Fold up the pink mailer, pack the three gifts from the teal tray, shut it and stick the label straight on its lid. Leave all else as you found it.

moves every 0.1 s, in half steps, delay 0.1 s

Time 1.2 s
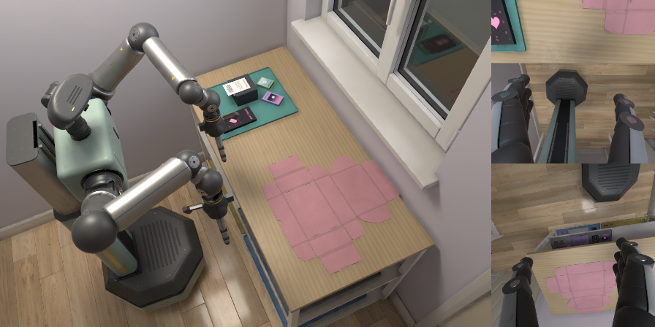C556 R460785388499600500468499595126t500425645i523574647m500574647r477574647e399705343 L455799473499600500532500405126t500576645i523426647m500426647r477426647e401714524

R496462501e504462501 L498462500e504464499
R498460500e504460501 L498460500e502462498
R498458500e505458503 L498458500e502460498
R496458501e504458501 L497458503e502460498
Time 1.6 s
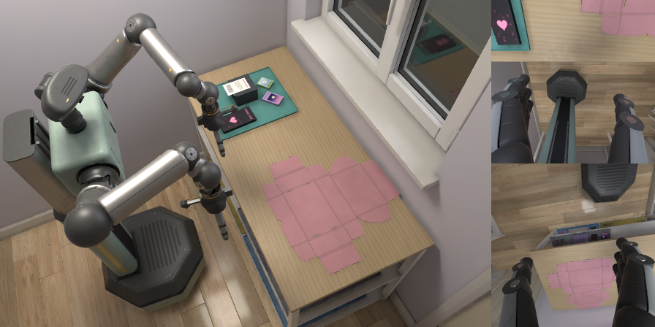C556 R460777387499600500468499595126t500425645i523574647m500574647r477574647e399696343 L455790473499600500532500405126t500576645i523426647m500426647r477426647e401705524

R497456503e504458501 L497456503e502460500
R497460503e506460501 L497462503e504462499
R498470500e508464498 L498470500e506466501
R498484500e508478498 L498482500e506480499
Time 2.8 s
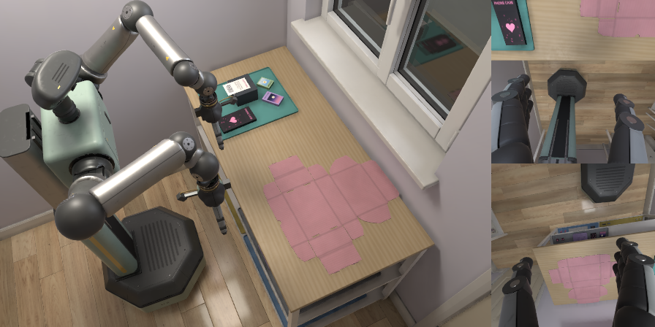C556 R461767387499600500468499595126t500425645i523574647m500574647r477574647e400684342 L455780473500600500532500405126t500576645i523426647m500426647r477426647e401693525

L500500498 B511476503
B515467503
B519460504
B522453505
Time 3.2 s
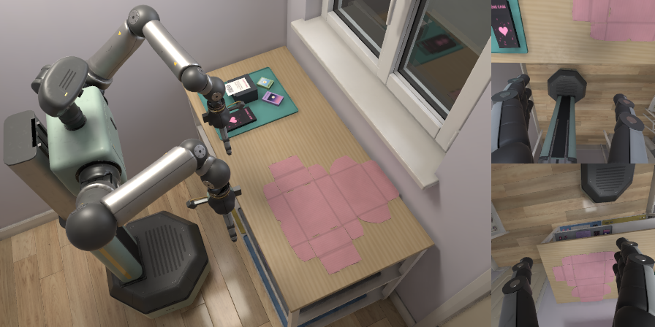C556 R470767379499600500467500594126t500425645i523574647m500574647r477574647e408684335 L464780465499600500533500405126t500576645i523426647m500426647r477426647e408693517

B524448506
B526444507
B528441507
B529439507
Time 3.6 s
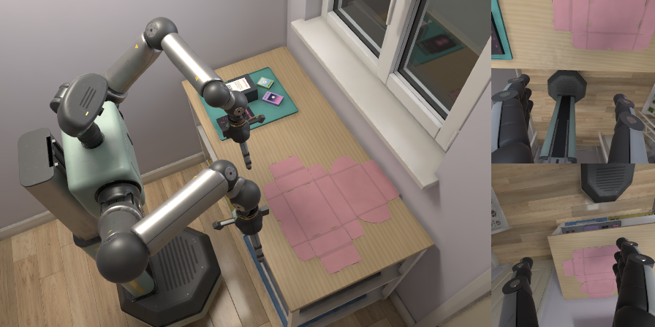C556 R489767363499600500465499594126t500425645i523574647m500574647r477574647e427684318 L481780449499600500534500406126t500576645i523426647m500426647r477426647e424693501

B529438507
B529438507
B527441507
B526443506
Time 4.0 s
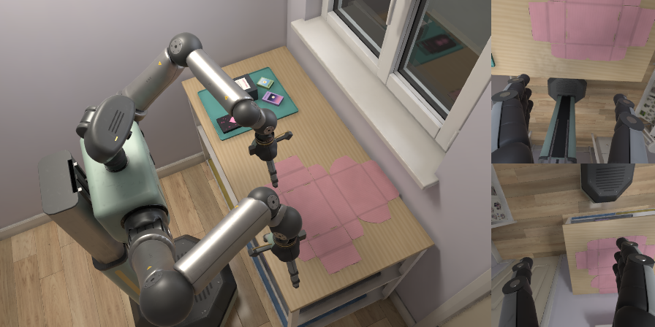C556 R512767344499600501463499593126t500425645i523574647m500574647r477574647e450684299 L502780430499600500536500407126t500576645i523426647m500426647r477426647e443693481

B524448506
B522452505
B519458505
B516465504
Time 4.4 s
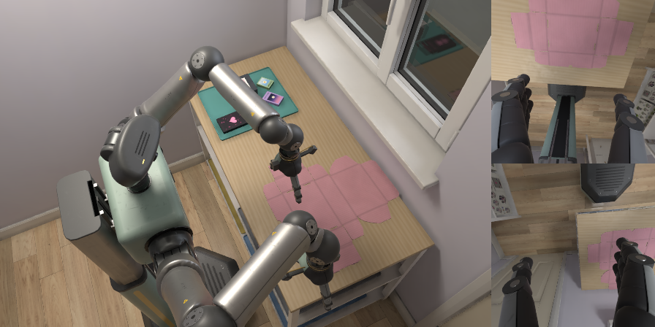C556 R530767330499600500461499592126t500425645i523574647m500574647r477574647e470684282 L519780415499600500538500407126t500576645i523426647m500426647r477426647e460693465

B513474503
B509482502
B504491501
hold
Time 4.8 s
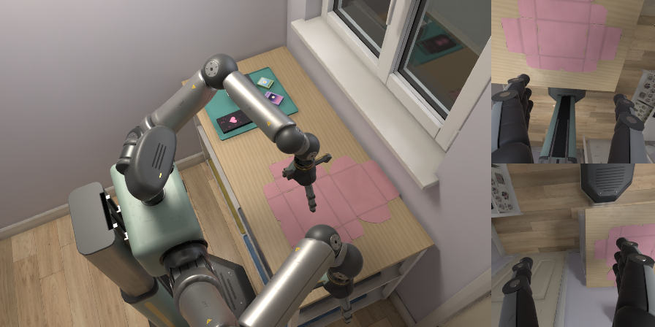C556 R540767323499600500461499592126t500425645i523574647m500574647r477574647e482684274 L528780408499600500539500408126t500576645i523426647m500426647r477426647e469693456

hold
hold
hold
hold
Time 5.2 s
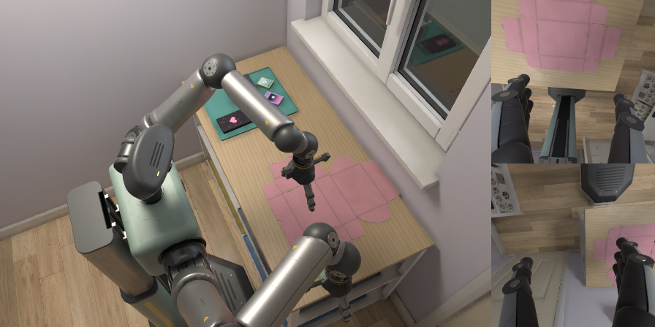C556 R539767323499600500461499592126t500425645i523574647m500574647r477574647e482684273 L527780408499600500539500408126t500576645i523426647m500426647r477426647e470693455

hold
hold
hold
E502500
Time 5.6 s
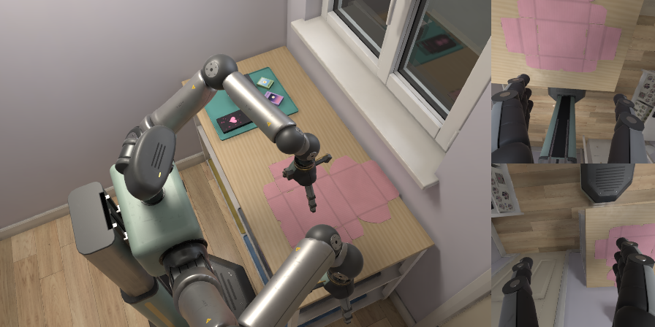C556 R539767323499600500461499592126t500425645i523574647m500574647r477574647e482684273 L528780408499600500539500408126t500576645i523426647m500426647r477426647e470693455

E518503
E547507
L498500500 E581512
E610516
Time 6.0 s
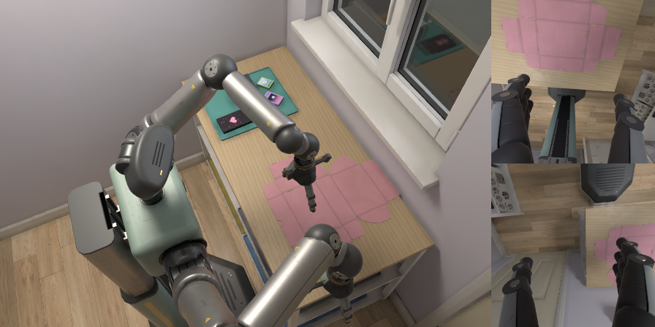C556 R539767323499600500461499592126t500425645i523574647m500574647r477574647e482684273 L528780408499600500539500408126t500576645i523426647m500426647r477426647e470693455

E625518
E623518
E602515
E568510
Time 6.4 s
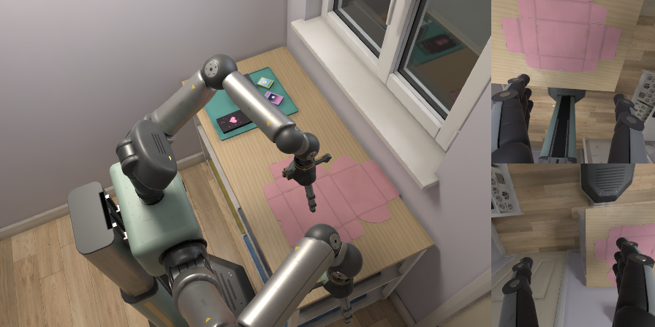C556 R539767323499600500461499592126t500425645i523574647m500574647r477574647e482684273 L528780408499600500539500408126t500576645i523426647m500426647r477426647e470693455

hold
hold
hold
hold
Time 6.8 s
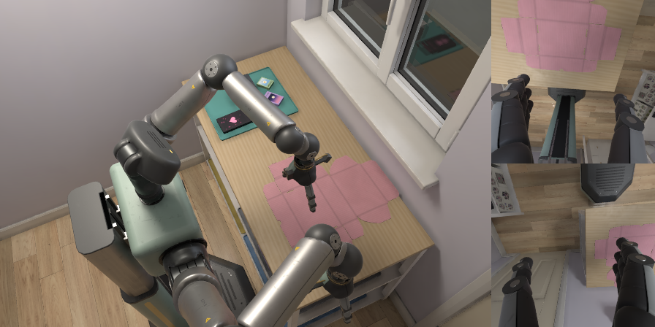C556 R539767323499600500461499592126t500425645i523574647m500574647r477574647e482684273 L528780408499600500539500408126t500576645i523426647m500426647r477426647e470693455

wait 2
L504516531493466502500t500499500i500501500m500501500r500501500e497508523
Rt500504500i500496500m500496500r500496500 L511532561486432505500t500496500i500504500m500504500r500504500e499528560
R498498503t500507500i500493500m500493500r500493500 L511538577484418505500t500492500i500508500m500508500r500508500e500546581
Rt500510500i500490500m500490500r500490500 L511540577484418505500t500490500i500510500m500510500r500510500
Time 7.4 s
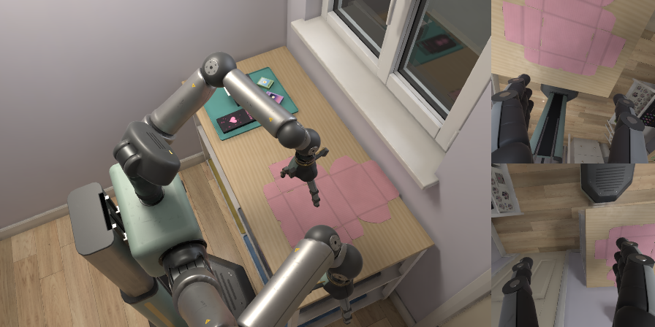C556 R539767322499600501461499592126t500425645i523573647m500573647r477573647e482684273 L529784414498600495560497420126t500574645i523428647m500428647r477428647e469695462

Rt500510500i500490500m500490500r500490500 L512540573485420506500t500489500i500510500m500510500r500510500
Rt500509500i500489500m500489500r500489500 L512538570484420508500t500491500i500510500m500510500r500510500
Rt500507499i500489499m500489499r500489499 L509536567484420508500t500493500i500511500m500511500r500511500
Rt500506499i500489499m500489499r500489499 L510536569483422509500t500494500i500511500m500511500r500511500
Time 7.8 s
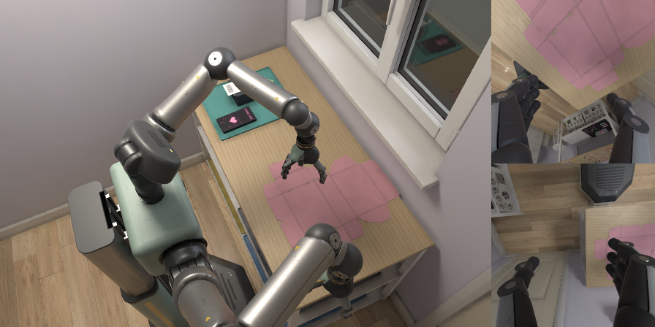C556 R539767323499600500461499592106t500437646i523560647m500560647r477560647e482684273 L532793430500598482595495471105t500563645i523440647m500440647r477440647e467708480

Rt500506500i500489500m500489500r500489500 L510536569480424513500t500494500i500511500m500511500r500511500
Rt500507500i500489500m500489500r500489500 L510536569479424514500t500493500i500511500m500511500r500511500
Rt500508499i500489500m500489500r500489500 L510536569478424516500t500492499i500511500m500511500r500511500
Rt500509500i500489500m500489500r500489500 L510534566477426517500t500491499i500511500m500511500r500511500e471550544
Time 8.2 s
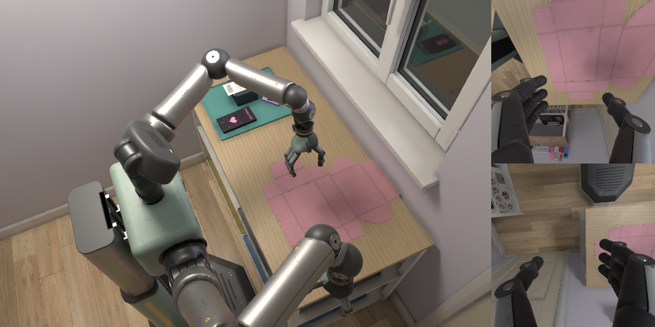C556 R539767323499600500461499592086t500443645i523547647m500547647r477547647e482684273 L535801445505595470595505530086t500556646i523453647m500453647r477453647e462721494

Rt500510500i500488500m500488500r500488500 L508536565474426520500t500491500i500512500m500512500r500512500
Rt500510500i500488500m500488500r500488500 L509534563473428519500t500490500i500512500m500512500r500512500
Rt500510500i500488500m500488500r500488500 L510536566471426521500t500490500i500512500m500512500r500512500
Rt500510500i500488500m500488500r500488500 L508534565468426521500t500490500i500512500m500512500r500512500
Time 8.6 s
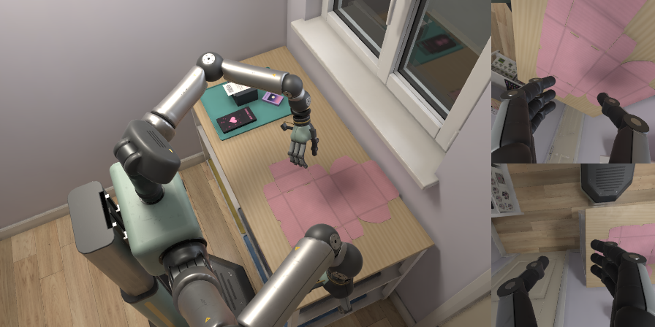C556 R539767323499600500461499592063t500453645i523534647m500534647r477534647e482684273 L537809458512589457563527573063t500547645i523466647m500466647r477466647e455732503

Rt500510500i500488500m500488500r500488500 L508534562466428522500t500490500i500512500m500512500r500512500
Rt500511500i500495500m500495500r500495500 L509534560464430523500t500489500i500506500m500506500r500506500
Rt500512500i500495500m500495500r500495500 L508534559464430523500t500488500i500506500m500506500r500506500
Rt500512500i500497500m500497500r500497500 L508532559466430522500t500488500
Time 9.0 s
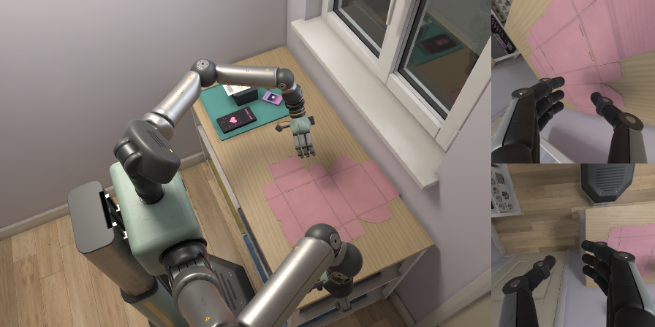C556 R539767323499600500461499592040t500464645i523521647m500521647r477521647e482684273 L540817472524580445511554584039t500536645i523479647m500479647r477479647e447745510

Rt500513500 L508532559467430523500t500487500
Rt500503499i500498500m500498500r500498500 L507530556468434521500t500496499i500503499m500503499r500503499
Rt500509497i500494499m500494499r500494499 L504518534480460513500t500491497i500505498m500505498r500505498
Rt500502500i500499500m500499500r500499500 L500506510493486502500t500497500i500499500m500499500r500499500
